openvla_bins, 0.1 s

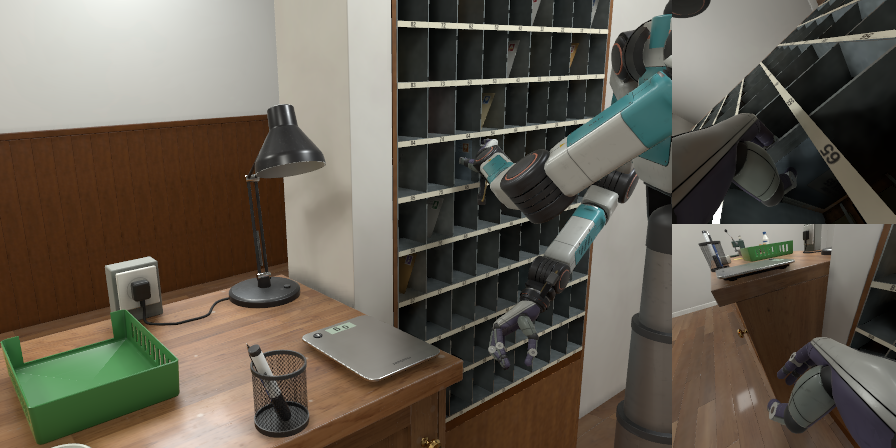R 383 290 1217, 3 88 -48, -97 13 18, 30, tips 15 25 122, 21 70 123, 4 71 122, -12 71 120, -28 72 108. L 341 -169 1501, -53 -20 82, -85 16 -51, 1, tips 16 -34 119, 21 -51 120, 5 -51 123, -12 -52 119, -28 -85 106. Camera 1407, -3 -97 -25

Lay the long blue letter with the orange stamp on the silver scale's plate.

128 128 128 128 128 128 83 128 128 128 128 128 128 128 128 128 128 128 128 128 128 128 128 128 127 128 128 128 0 128 128 128 128 128 128 128 128 128 128 128 128 128 128 128
